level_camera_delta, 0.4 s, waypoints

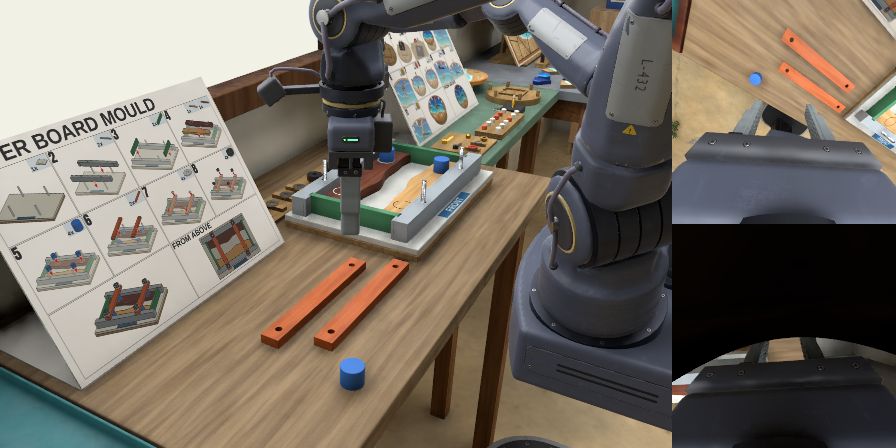R 71 444 1405, 0 100 -1, 51 1 86, 42. L 17 323 676, 0 100 0, 3 0 100, 62. Base. Camera 515, 0 45 89, 100 0 0

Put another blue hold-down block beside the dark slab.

R499550499500500500500 L500500500 B500500500
